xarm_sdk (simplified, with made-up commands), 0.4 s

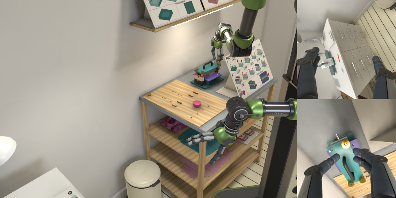R 57 -747 165, -2 5 -100, -25 97 5, 32, tips 0 -25 145, 12 24 147, -12 24 147. L 416 191 198, 76 -7 -64, -64 6 -76, 126, tips 0 75 145, 12 -74 147, -12 -74 147. Base. Camera 677 1037 996, -6 -85 -52, -99 11 -6
right.set_servo_cartesian([57.0, -747.3, 165.2, 177.2, -0.2, -165.7])
right.set_gripper_position(214)
right.move_thumb(0.0, -25.0, 144.8)
right.move_index(11.5, 23.7, 146.6)
right.move_middle(-11.5, 24.0, 146.8)
left.set_servo_cartesian([415.8, 190.9, 198.5, -130.2, 0.1, -95.0])
left.set_gripper_position(850)
left.move_thumb(0.0, 75.2, 145.4)
left.move_index(11.5, -74.0, 146.6)
left.move_middle(-11.5, -74.0, 146.6)
base.move(0.0, 0.0, 0.0)

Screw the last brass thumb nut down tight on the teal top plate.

right.set_servo_cartesian([160.8, -717.9, 181.8, 174.8, -1.0, -156.4])
right.set_gripper_position(245)
right.move_thumb(0.0, -27.6, 144.6)
right.move_index(11.5, 26.9, 146.6)
right.move_middle(-11.5, 26.4, 146.7)
left.set_servo_cartesian([416.1, 190.8, 198.4, -130.2, 0.1, -95.0])
left.move_index(11.5, -74.1, 146.5)
left.move_middle(-11.5, -74.1, 146.5)
